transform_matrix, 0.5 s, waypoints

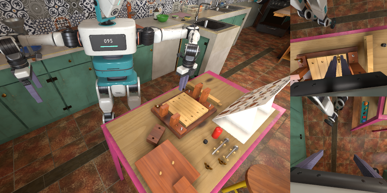R 340 -390 174, 0 0 -100, 92 40 0, 128. L 302 443 110, 0 0 -100, -50 87 -1, 16. Base. Camera 970 121 678, -73 9 -68, 11 99 1
right matrix: -0.398 0.917 -0.001 0.340 0.917 0.398 -0.001 -0.390 -0.001 -0.001 -1.000 0.174; gripper: 0.128
left matrix: -0.866 -0.500 0.003 0.302 -0.500 0.866 -0.004 0.443 0.000 -0.005 -1.000 0.110; gripper: 0.016
base: 0.000 0.000 0.000

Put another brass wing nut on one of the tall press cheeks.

right matrix: -0.411 0.912 0.005 0.340 0.912 0.411 0.000 -0.390 -0.002 0.005 -1.000 0.174
left matrix: -0.596 -0.803 0.004 0.275 -0.803 0.596 -0.002 0.504 0.000 -0.004 -1.000 0.094; gripper: 0.000
